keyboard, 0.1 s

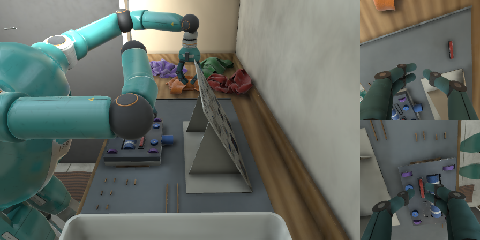R -129 473 817, 1 100 0, -100 1 9, 19, tips 0 -19 145, 12 17 146, -12 17 147. L 38 461 1164, 0 100 -1, 95 -1 -32, 12, tips 0 14 142, 12 -15 145, -12 -16 144. Base. Camera 606, 0 49 87, 100 0 0

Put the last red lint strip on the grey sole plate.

R> r5 s25 e3 z5 L> d24 f3 s1 q3 z13
